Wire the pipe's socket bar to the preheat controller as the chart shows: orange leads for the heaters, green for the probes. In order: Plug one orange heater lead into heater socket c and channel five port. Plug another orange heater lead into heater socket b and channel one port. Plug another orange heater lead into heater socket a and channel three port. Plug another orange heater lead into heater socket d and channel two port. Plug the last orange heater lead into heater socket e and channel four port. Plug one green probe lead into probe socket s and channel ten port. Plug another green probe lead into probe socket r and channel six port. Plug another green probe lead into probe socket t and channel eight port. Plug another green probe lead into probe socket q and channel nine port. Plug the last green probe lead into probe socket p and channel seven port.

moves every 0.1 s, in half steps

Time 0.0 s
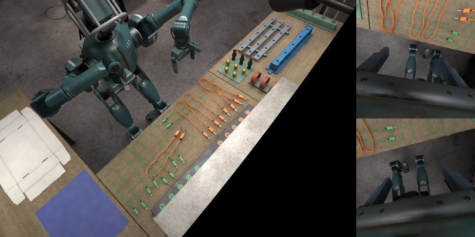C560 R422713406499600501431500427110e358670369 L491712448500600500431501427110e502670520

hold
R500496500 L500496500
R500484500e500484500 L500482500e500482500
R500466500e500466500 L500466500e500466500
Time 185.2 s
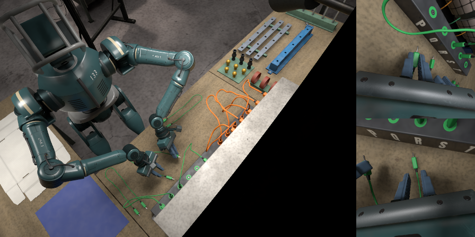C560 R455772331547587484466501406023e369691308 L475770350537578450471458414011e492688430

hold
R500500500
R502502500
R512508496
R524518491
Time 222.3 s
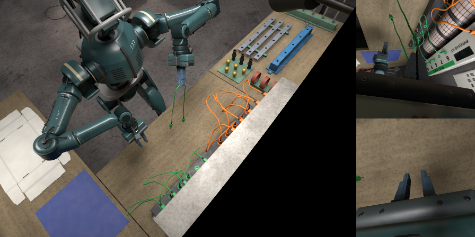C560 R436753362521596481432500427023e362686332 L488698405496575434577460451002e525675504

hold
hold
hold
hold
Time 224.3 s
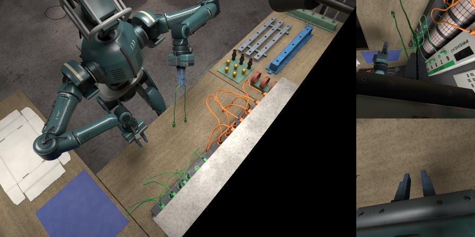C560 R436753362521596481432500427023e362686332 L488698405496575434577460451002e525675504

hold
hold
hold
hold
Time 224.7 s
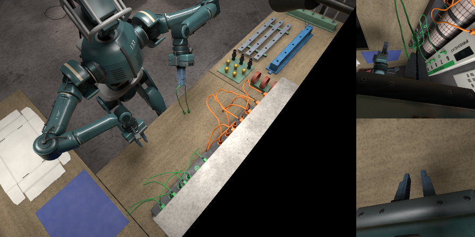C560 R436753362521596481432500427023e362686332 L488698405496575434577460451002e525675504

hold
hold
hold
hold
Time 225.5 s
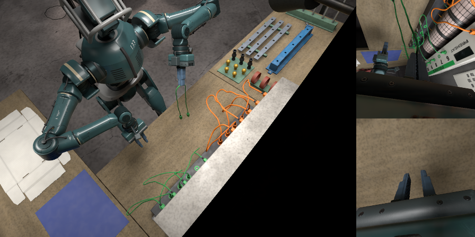C560 R436753362521596481432500427023e362686332 L488698405496575434577460451002e525675504

hold
hold
hold
hold
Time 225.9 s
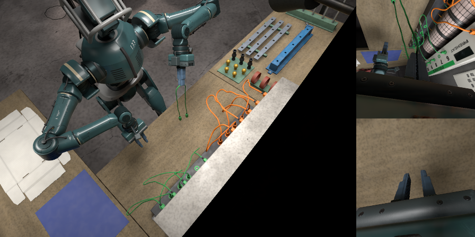C560 R436753362521596481432500427023e362686332 L488698405496575434577460451002e525675504

hold
hold
hold
hold
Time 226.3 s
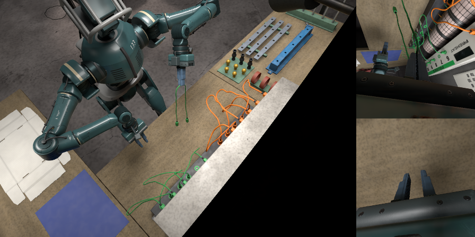C560 R436753362521596481432500427023e362686332 L488698405496575434577460451002e525675504

hold
hold
hold
hold
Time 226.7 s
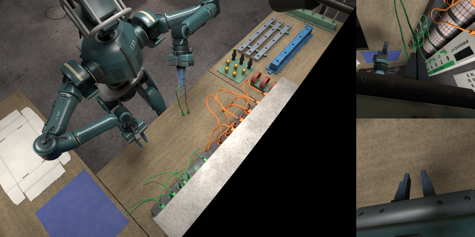C560 R436753362521596481432500427023e362686332 L488698405496575434577460451002e525675504

hold
hold
hold
hold
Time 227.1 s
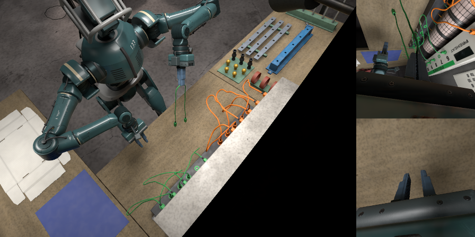C560 R436753362521596481432500427023e362686332 L488698405496575434577460451002e525675504

L504500486500502496500
L511500472498506494500
L517500455498512490500e501492464
L522502445498514488500
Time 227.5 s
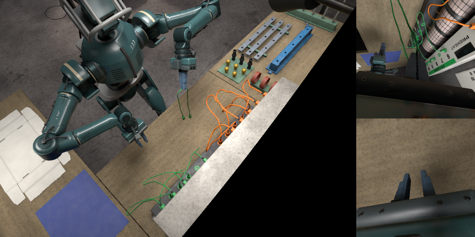C560 R436753362521596481432500427023e362686332 L490698398496575434572456446002e526675500

L522510441500516486500
L520526443502518488500
L514542450504518490500
L505554462508518492500
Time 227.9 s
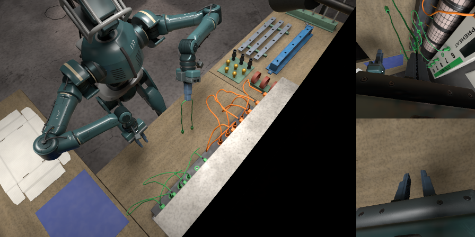C560 R436753362521596481432500427023e362686332 L494703388495577436562453438002e526676490

L492564486510516496500
L480576507514514500500
L465586537518510505500
L454594561524506507500e504522514
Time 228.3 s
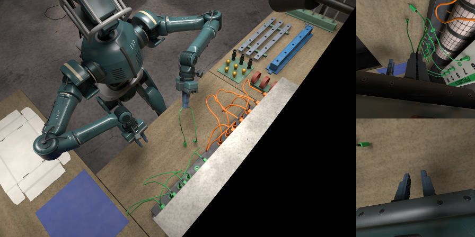C560 R436753362521596481432501427023e362686332 L489721390488584447555461426002e527682487

L447598578528504509500e503522520
L443596584528504507500e502524514
L441594584530504505500e502526504
L441594580530504503500
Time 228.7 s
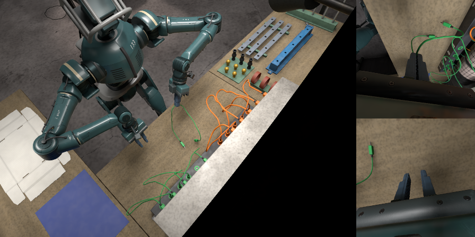C560 R436753362521596481432500427023e362686332 L477741407483592465555479419002e527687490

L443598576530502501500
L448600570530502499500
L452602564532502497500
L458598553530504497500
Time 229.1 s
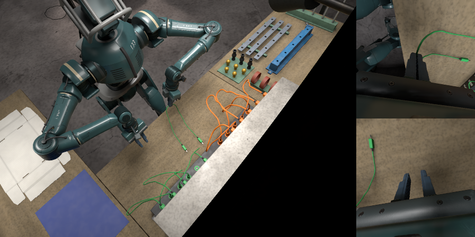C560 R436753362521596481432500427023e362686332 L466762421483598486553497415002e526695484

L465592543526502497500e487542456
L471580535522502497500
L477564525518502497500
L483554517514502496500
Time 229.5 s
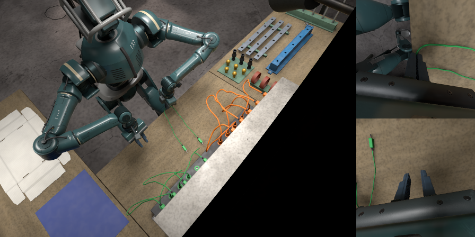C560 R436753362521596481432500427023e362686332 L461776428485599500552508415002e524704476

L490538510508500496500
L494524506506500498522
L496510502
hold
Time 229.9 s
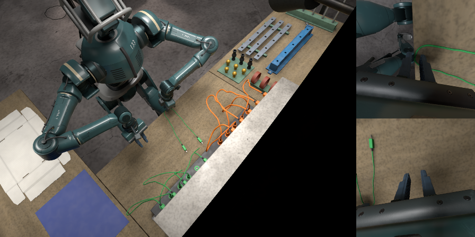C560 R436753362521596481432500427023e362686332 L459782429486599505552512415022e522707473

hold
L500496500
L500478500
L502458498500502500500
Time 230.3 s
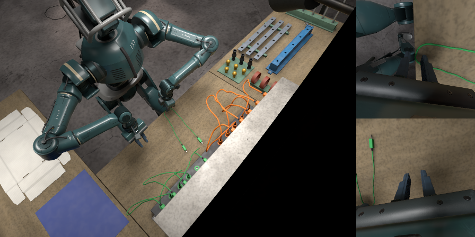C560 R436753362521596481432500427023e362686332 L459779429486599505552511415024e522707473

R508504504498502500500 L512464492498510496500
R520510509498504498500 L527480485494522492500
R540518515496508498500 L551488472490540486500
R555526520492514496500e588510499 L571488460487558478500
